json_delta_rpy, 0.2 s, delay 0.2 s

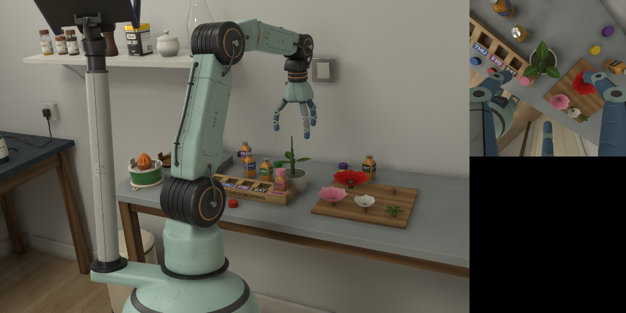R 439 -166 220, -1 0 -100, 0 -100 0, 123, tips 0 -70 147, 60 35 147, -61 35 147. Base. Camera -973 -440 702, 88 31 -37, 30 -95 -7

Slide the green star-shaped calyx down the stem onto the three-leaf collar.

{"arm": {"position": {"x": -18.9, "y": -39.8, "z": -16.3}, "rotation": {"roll": 0.3, "pitch": 0.6, "yaw": 3.0}, "grip": 0.67, "thumb": {"thumb_x": 0.0, "thumb_y": 4.1, "thumb_z": -0.1}, "index": {"index_x": -6.7, "index_y": -4.1, "index_z": -0.4}, "middle": {"middle_x": 6.7, "middle_y": -4.0, "middle_z": -0.3}}}
